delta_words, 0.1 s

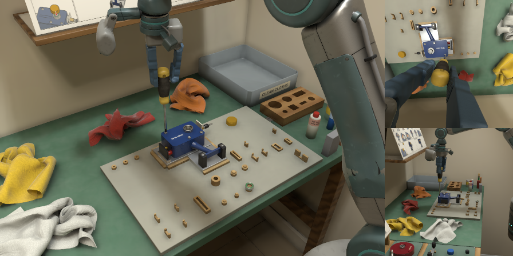R -85 440 778, -2 100 4, -97 -1 -24, 31. Base. Camera 695, 0 60 80, 100 0 0

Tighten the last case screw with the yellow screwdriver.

R left 1 up 2 tipnear 1 ccw 1 close 10 B500500500
